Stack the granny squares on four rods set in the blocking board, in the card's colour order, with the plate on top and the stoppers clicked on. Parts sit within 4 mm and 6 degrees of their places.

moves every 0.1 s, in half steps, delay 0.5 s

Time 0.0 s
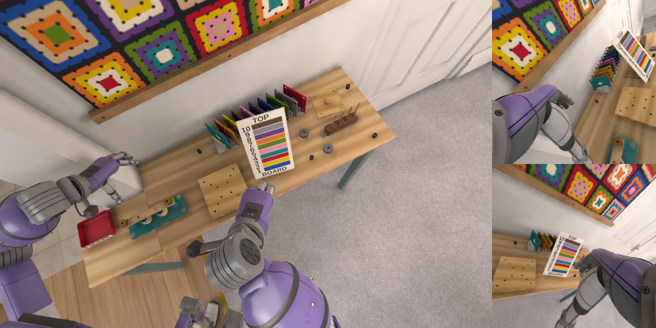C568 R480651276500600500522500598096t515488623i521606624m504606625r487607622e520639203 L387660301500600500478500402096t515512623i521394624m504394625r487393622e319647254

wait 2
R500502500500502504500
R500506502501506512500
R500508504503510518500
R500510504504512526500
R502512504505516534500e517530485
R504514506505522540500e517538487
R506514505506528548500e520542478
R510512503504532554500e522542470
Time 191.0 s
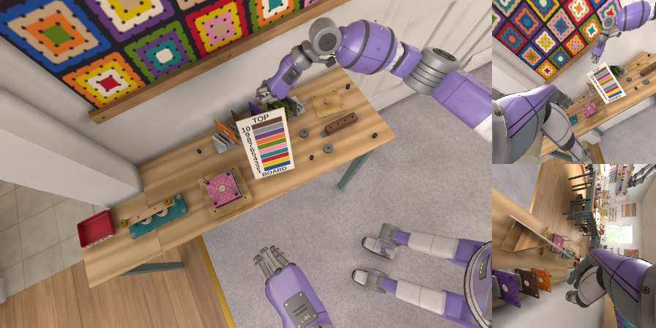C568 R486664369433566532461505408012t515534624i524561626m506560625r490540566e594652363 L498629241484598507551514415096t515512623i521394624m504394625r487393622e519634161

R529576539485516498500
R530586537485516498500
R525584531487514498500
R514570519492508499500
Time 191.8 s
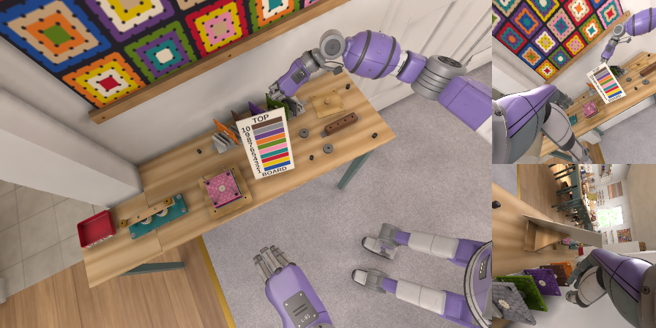C568 R495688382441575531445491417012t515534624i524561626m506560625r490540566e602662363 L498629241484598507551514415096t515512623i521394624m504394625r487393622e519635161

hold
hold
R497512497e499496501
R496526496e496502498
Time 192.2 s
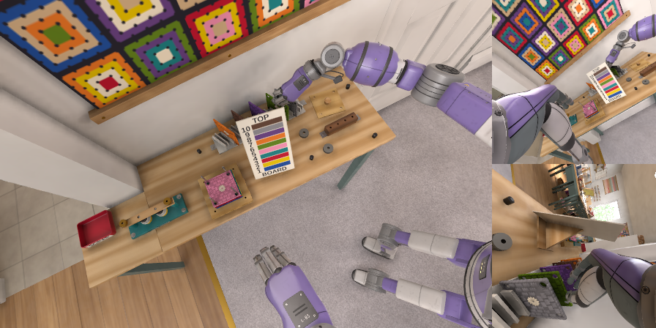C568 R497698384442576530443489418012t515534624i524561626m506560625r490540566e603665361 L498629241484598507551514415096t515512623i521394624m504394625r487393622e519634161

R497530497
R499530499
R500518500
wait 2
Rt500502500i500496499m500498500
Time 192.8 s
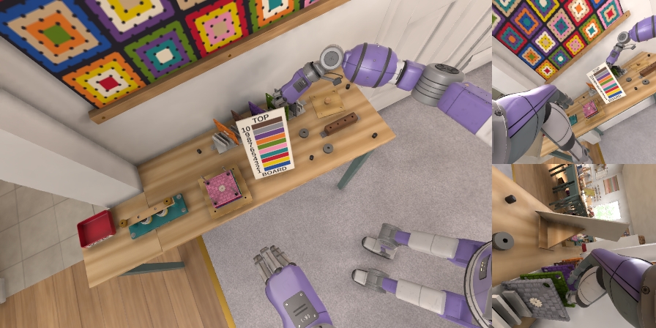C568 R496701384442576530444489418012t515534624i524561626m506560625r490540566e602666361 L498629241484598507551514415096t515512623i521394624m504394625r487393622e519634161

Rt500505500i500493499m500495500
Ri500494500
Rt500505500i500495500m500495500
Rt500502500i500499500m500499500
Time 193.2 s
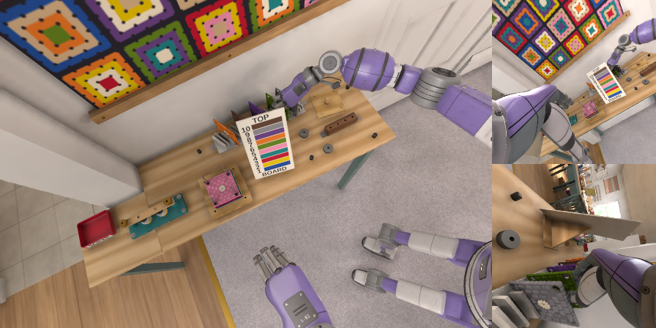C568 R496704383442576530444489418012t515534624i524561626m506560625r490540566e602667360 L498629241484598507551514415096t515512623i521394624m504394625r487393622e519634161

Rt501507497i499497498m500498498r500500499
Rt501513495i498495497m500496497r500500497
Rt502515494i498493497m500494497
R499498499r500500497
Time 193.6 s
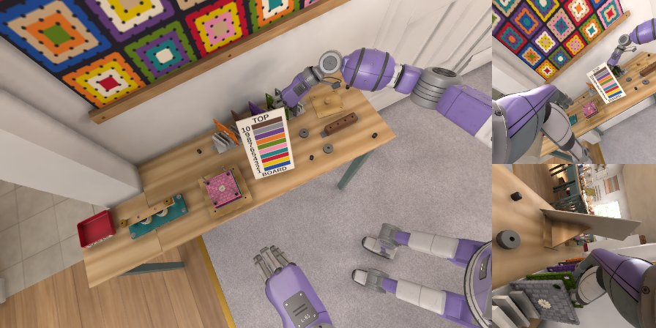C568 R496704384442576530443489418005t515536625i524555626m506556626r490540566e602667360 L498629241484598507551514415096t515512623i521394624m504394625r487393622e519634161

R499482499r500500497
R500462500
R499434501t501512496m499493497r500500497
R496416498501498499500
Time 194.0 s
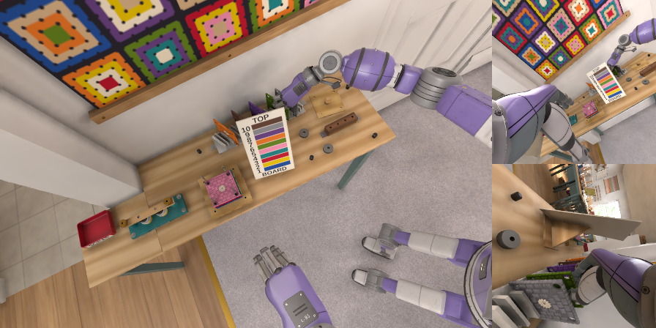C568 R496704384442576530443489418003t515538624i524555625m506556625r490540564e602667360 L498629241484598507551514415096t515512623i521394624m504394625r487393622e519634161

R487412488509494498500r500501497
R476420479516490497500
R472442477519490497500
R474460480517490498500t502513495m500494497r500501498
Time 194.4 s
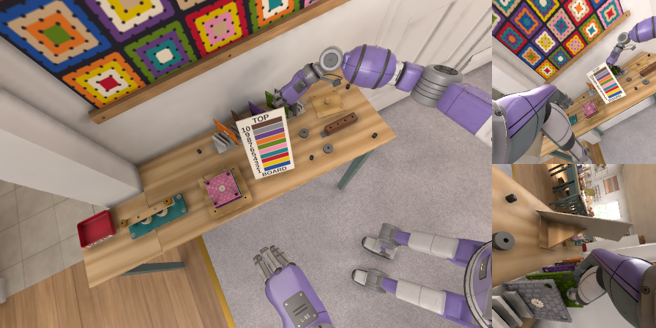C568 R496697383442575530443489418003t515538624i524555625m507556625r490540560e602664362 L498629241484598507551514415096t515512623i521394624m504394625r487393622e519634161

R472462477519488497500
R466456471521486497500
R460446466527484497500
R454442460531482496500
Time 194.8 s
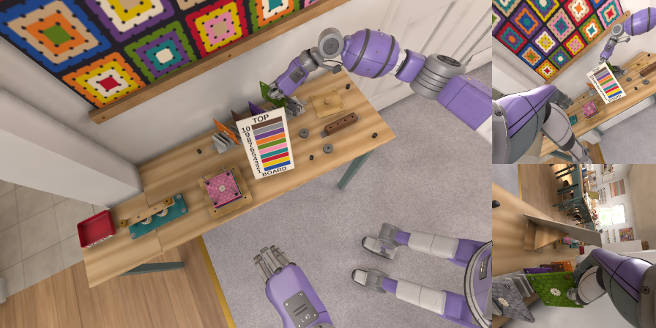C568 R492680380441574534448498415003t515538624i524555625m506556625r490541558e598657363 L498629241484598507551514415096t515512623i521394624m504394625r487393622e519634161

R453442456531482496500
R455450452533482498500e454458482
R457458448533480498500
R458466446533480498500
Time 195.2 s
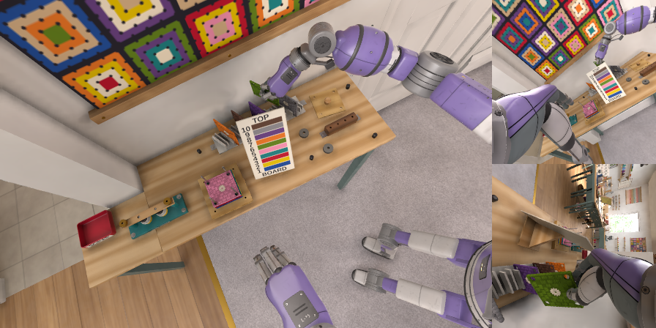C568 R485671375439569540457513411003t515538624i524555625m507555625r490542556e590652361 L498629241484598507551514415096t515512623i521394624m504394625r487393622e519634161

R462476445533482498500
R463482442534484499500
R463486440536484498500
R464490444534484496500
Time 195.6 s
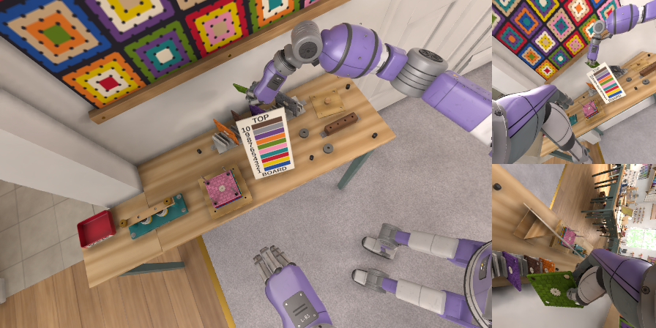C568 R474659363434559547472538412003t515538624i524555625m507555625r490542556e579643357 L498629241484598507551514415096t515512623i521394624m504394625r487393622e519634161

R466492447531484496500
R470496451529486496500
R477498459524488497500
R481500466520490498500
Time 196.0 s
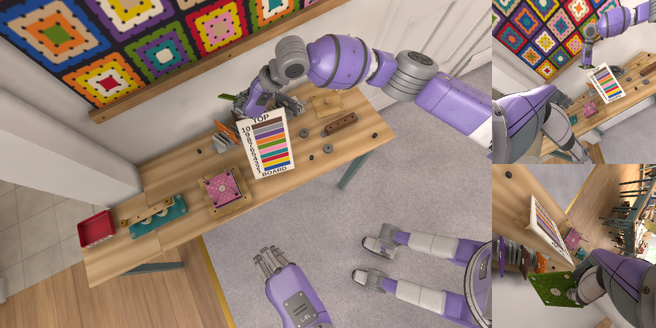C568 R466655353429549551482557420003t515538624i524555625m507555625r490542556e571639351 L498629241484598507551514415096t515512623i521394624m504394625r487393622e519634161

R481502469518492500500
R481504466518492500500
R481510461520490498500
R481514458521490497500
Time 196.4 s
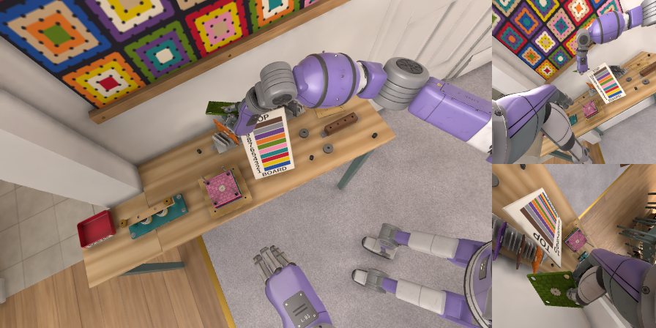C568 R459653342424538553492575434003t515538624i524555625m507555625r490542556e564636344 L498629241484598507551514415096t515512623i521394624m504394625r487393622e519634161

R483520456520490498500
R488524460518492500500
R491532457518492500500
R492540451521490497500
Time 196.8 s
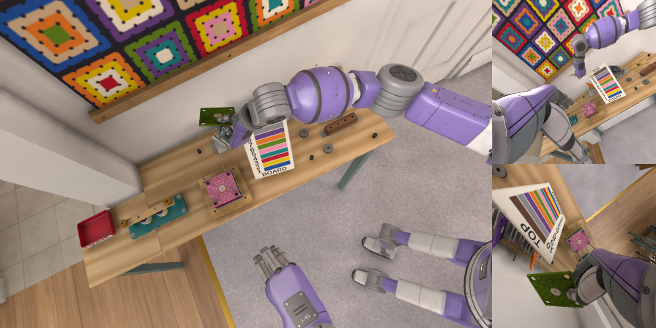C568 R456654336422532553496582444003t515538624i524555625m507555625r490542556e560635339 L498629241484598507551514415096t515512623i521394624m504394625r487393622e519634161

R491556439527488497500e479514468
R490568429530488498500
R491576423533486498500
R492580422534486496500
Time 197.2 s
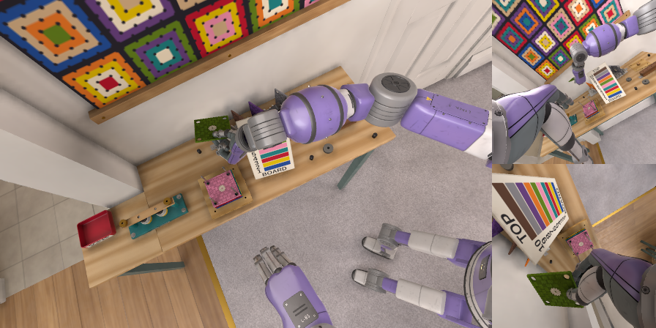C568 R453659327418525552500590456002t515538624i524555625m507555625r490542556e557637334 L498629241484598507551514415096t515512623i521394624m504394625r487393622e519634161

R493582429531486496500
R494578442526488499500
R496566466516492500500
R499550487
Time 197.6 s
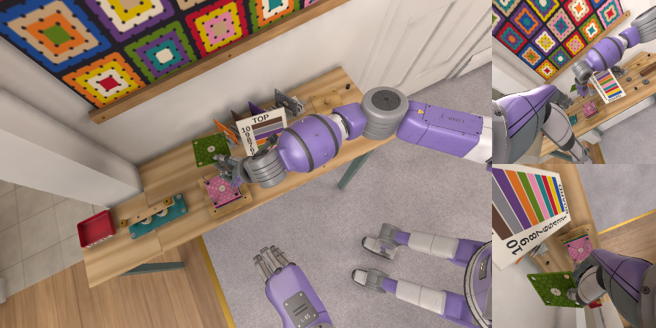C568 R450672312414516549505597476002t515538624i524555625m507555625r490542556e553641326 L498629241484598507551514415096t515512623i521394624m504394625r487393622e519634161

R500528497501500499500
Rt501513496r500501500
hold
hold
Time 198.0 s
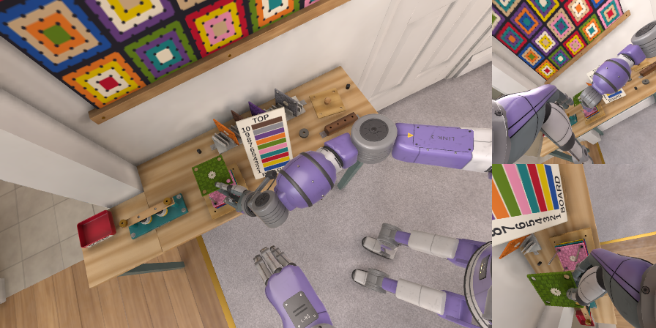C568 R449688300411509544507600496002t515538624i524555625m507555625r490542556e550649315 L498629241484598507551514415096t515512623i521394624m504394625r487393622e519634161

hold
R500512500499502499500
R499524499499504496500
R499530499
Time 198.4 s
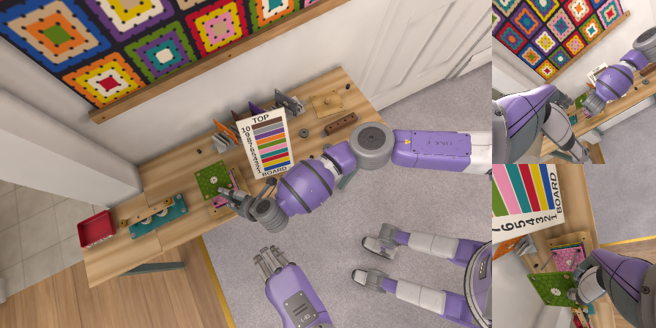C568 R449692299411509544508600496003t515538624i524555625m507555625r490543556e550651313 L498629241484598507551514415096t515512623i521394624m504394625r487393622e519634161

R500526497499502499500
R500524500496500498500
R500524500495500497500
R500528503486500493500
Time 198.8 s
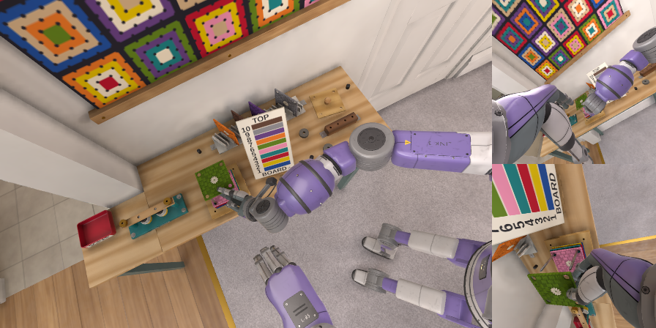C568 R449694299411510545509599496003t515538624i524555625m507555625r490543556e549652312 L498629241484598507551514415096t515512623i521394624m504394625r487393622e519634161

R500530503479500492500
R500528506478500490500
R500524503478500490500
R500518503483500493500
